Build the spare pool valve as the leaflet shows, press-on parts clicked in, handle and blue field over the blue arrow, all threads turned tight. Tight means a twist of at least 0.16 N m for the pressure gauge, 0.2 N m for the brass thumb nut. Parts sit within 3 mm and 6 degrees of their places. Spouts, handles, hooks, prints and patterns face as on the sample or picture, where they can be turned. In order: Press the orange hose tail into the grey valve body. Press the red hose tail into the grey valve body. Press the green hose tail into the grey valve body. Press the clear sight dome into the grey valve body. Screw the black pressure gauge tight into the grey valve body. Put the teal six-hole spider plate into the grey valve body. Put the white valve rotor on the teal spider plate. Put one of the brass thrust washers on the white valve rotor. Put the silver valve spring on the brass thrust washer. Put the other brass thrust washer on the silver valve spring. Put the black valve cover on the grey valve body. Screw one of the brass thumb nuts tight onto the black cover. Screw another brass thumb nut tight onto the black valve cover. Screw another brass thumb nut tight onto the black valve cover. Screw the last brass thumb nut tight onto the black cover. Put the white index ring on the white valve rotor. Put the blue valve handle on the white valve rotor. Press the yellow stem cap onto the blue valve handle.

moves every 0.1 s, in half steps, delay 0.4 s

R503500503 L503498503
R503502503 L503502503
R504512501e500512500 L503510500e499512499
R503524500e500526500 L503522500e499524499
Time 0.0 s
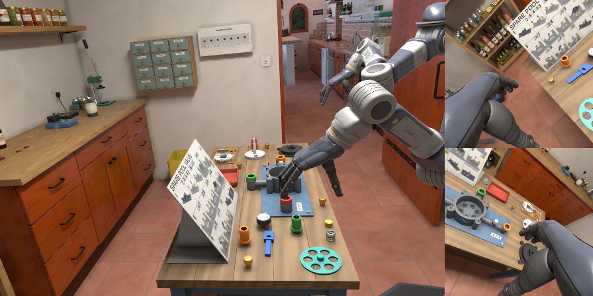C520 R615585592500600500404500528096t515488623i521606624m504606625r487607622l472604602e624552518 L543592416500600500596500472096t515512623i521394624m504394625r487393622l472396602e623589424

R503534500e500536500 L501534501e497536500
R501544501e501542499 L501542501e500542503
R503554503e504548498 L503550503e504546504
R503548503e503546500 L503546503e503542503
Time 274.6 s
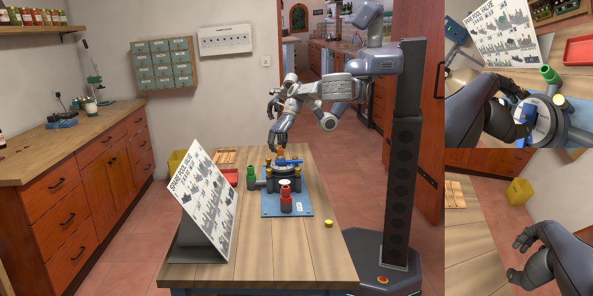C520 R561623686500600500446500584035t515522624i524572626m506572625r491540566l478539560e627629666 L548622569501600498585500553041t515481625i524426626m507425626r490460566l479461559e594554510

L498488511503546500500
L498488511500534500500
L498492509500520500500
L500496506500508500500
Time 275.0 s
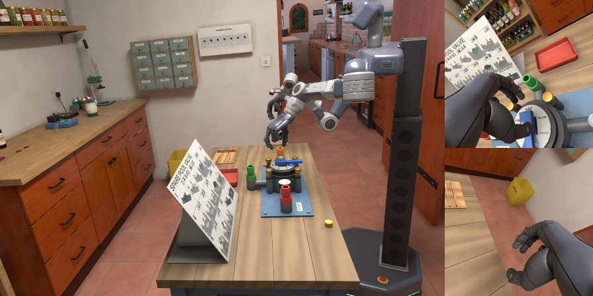C520 R561623686500600500446500584035t515522624i524572626m506572625r491540566l478539560e627629666 L546619572500600499599500511041t515481625i524426626m507425626r490460566l479461559e608554504

hold
hold
hold
hold
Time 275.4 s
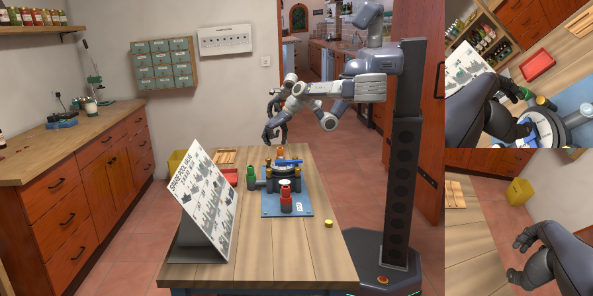C520 R561623686500600500446500584035t515522624i524572626m506572625r491540566l478539560e627629666 L545617574500600500599500489041t515481625i524426626m507425626r490460566l479461559e612555503

hold
L504500498
hold
hold
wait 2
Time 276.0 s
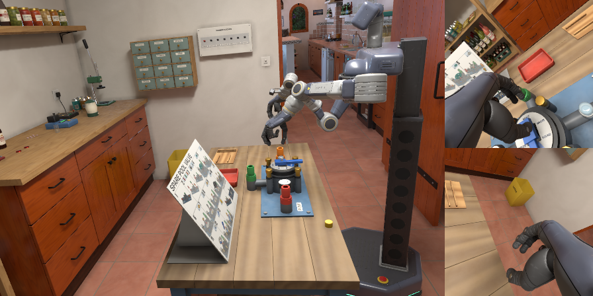C520 R561623686500600500446500584035t515522624i524572626m506572625r491540566l478539560e627629666 L545617574500600500599500489041t515481625i524426626m507425626r490460566l479461559e612555503

Le497528495
Le497550492
Le494546495
hold
hold
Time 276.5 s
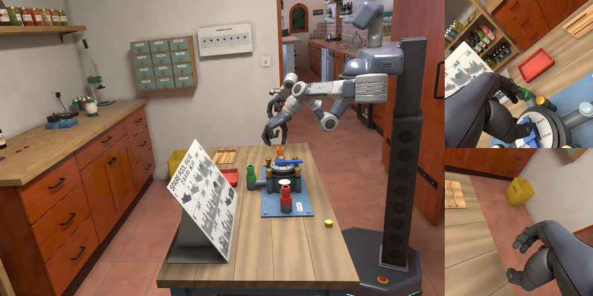C520 R561623686500600500446500584035t515522624i524572626m506572625r491540566l478539560e627629666 L546618574500600499599500489041t515481625i524426626m507425626r490460566l479461559e612557503

hold
L503498503
hold
hold
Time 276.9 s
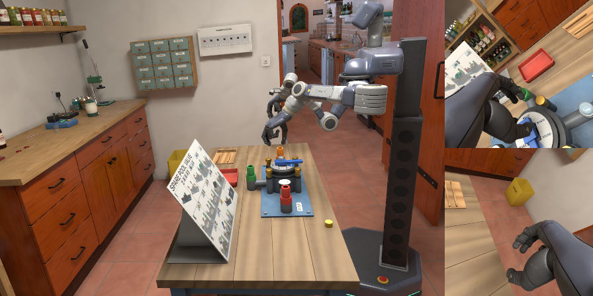C520 R561623686500600500446500584035t515522624i524572626m506572625r491540566l478539560e628629666 L546618574500600500599500489041t515481625i524426626m507425626r490460566l479461559e612563502

B499506505
B497516516
B494528527
B492539537
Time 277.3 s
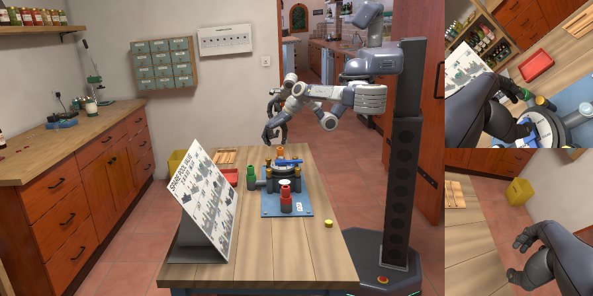C520 R561623686500600500446500584035t515522624i524572626m506572625r491540566l478539560e628629666 L546618574500600500599500489041t515481625i524426626m507425626r490460566l479461559e611563502

B490547544
B489552550
B488554552
B489552550
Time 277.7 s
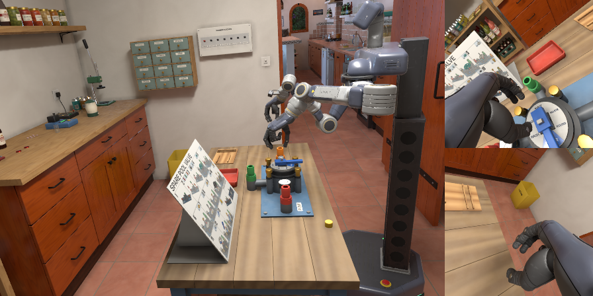C520 R553623668500600499440500580035t515522624i524572626m506572625r491540566l478539560e621629652 L546617555500600499600500496041t515481625i524426626m507425626r490460566l479461559e618563487

B490548546
B491542541
B493533532
B495522521
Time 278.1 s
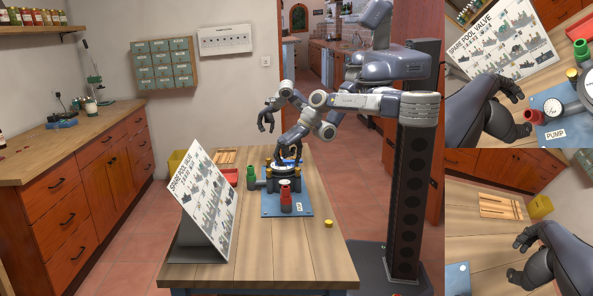C520 R541623624500600500428500569035t515522624i524572626m506572625r491540566l478539560e611629621 L552618512500600500599500512041t515481625i524426626m507425626r490460566l479461559e633563457

B498510510
hold
hold
hold
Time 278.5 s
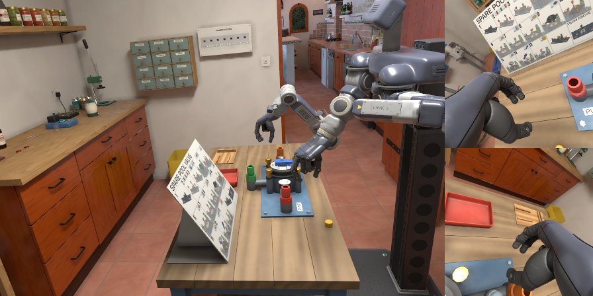C520 R537623596500600500421500562035t515522624i524572626m506572625r491540566l478539560e607629600 L559618485500600500598500522041t515481625i524426626m507425626r490460566l479461559e644563439

hold
hold
hold
hold
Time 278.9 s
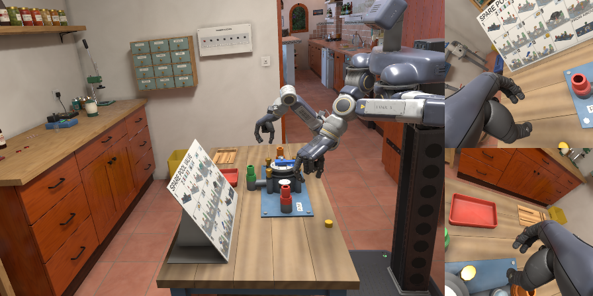C520 R537623597500600500421500562035t515522624i524572626m506572625r491540566l478539560e607629600 L559617486500600499598500522041t515481625i524426626m507425626r490460566l479461559e645563439

hold
R502498515500490500500 L510516504500502500500t500497500i500502500m500502500
R502498528500478500500 L519538503500506500500t501490498i499505499m499505498r500500498l500499499
R502498537500462500500 L530560503500514500500t500495499i500503499m500503499r500500499l500499500
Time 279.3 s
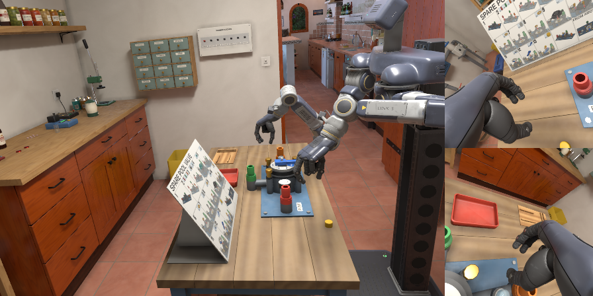C520 R537623596500600500421500561035t515522624i524572626m506572625r491540566l478539560e606629599 L560618485500600500597500522041t515481625i524426626m507425626r490460566l479461559e645563439

R502496540500450500500 L537576506499522501500t501488498i499507499m500506499r500500498l500499498e547522507
R502496542499446501500 L540586509499526501500t499504501i500499501m500500501r500500501l500500501e529456507
R502498542499446501500 L540588509500526500500i500498501m500499501e502432504
R501498544500444500500 L540586506500524500500t499507501e496466502
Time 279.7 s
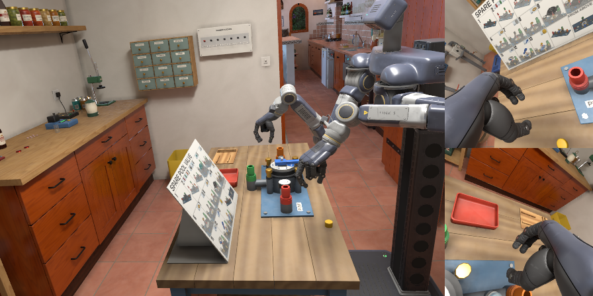C520 R537623601500600500412500547035t515522624i524572626m506572625r491540566l478539560e607631603 L563626485501600500599499517030t516475623i523429625m506428624r490460565l479461559e650569439

R500498543500442500500 L539584508500524500500e496502499
R500498543500442500500 L532570507500518500500e496516496
R501502541500444500500 L523548504e498518496
R504506538499458501500 L513524504500502500500e500512497
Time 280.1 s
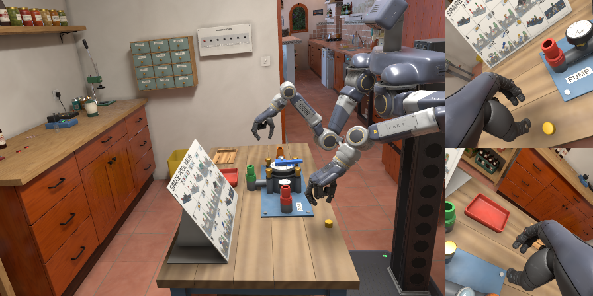C520 R537622610500600500400500508035t515522624i524572626m506572625r491540566l478539560e608632610 L571645487500600499600500497034t515478624i523429626m506429625r490460566l478461560e653561441

R502510534499474501500 L504508504
R501508523500486500500 L501500501
hold
hold
